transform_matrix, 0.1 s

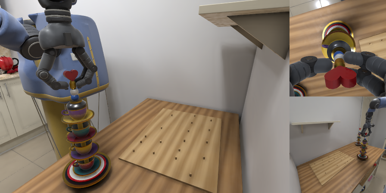R 526 -354 340, 0 1 -100, 27 96 1, 16, tips 0 -20 158, 15 18 159, -15 18 159. Base. Camera 954 -623 475, -50 79 -35, 85 53 -1
matrix: -0.963 0.268 -0.004 0.526 0.268 0.963 0.010 -0.354 0.007 0.009 -1.000 0.340; gripper: 0.016; thumb: 0.000 -0.020 0.158; index: 0.015 0.018 0.159; middle: -0.015 0.018 0.159
base: 0.000 0.000 0.000

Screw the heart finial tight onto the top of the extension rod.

matrix: -0.990 -0.139 0.000 0.528 -0.139 0.990 0.008 -0.354 -0.001 0.008 -1.000 0.341; gripper: 0.014; middle: -0.015 0.018 0.160
